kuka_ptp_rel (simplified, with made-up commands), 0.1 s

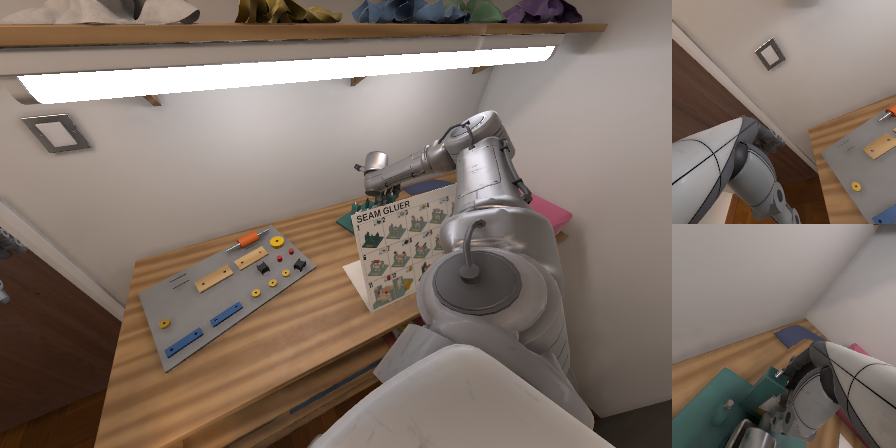R joints 62 85 -100 80 61 -61 120, 551 -770 90, 0 -3 -100, -2 -100 3, 33, tips 15 26 134, 25 75 135, 7 75 135, -11 79 131. L joints 75 57 -53 123 61 -95 77, 634 150 361, 0 0 -100, -100 0 0, 104, tips 9 10 133, 25 -112 135, 6 -113 135, -11 -113 131. Torso joints 747. Base. Head -44 41. Camera 116 -61 654, 54 -52 -66, -70 -72 0

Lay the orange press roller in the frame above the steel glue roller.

R: GRIP(32.9)
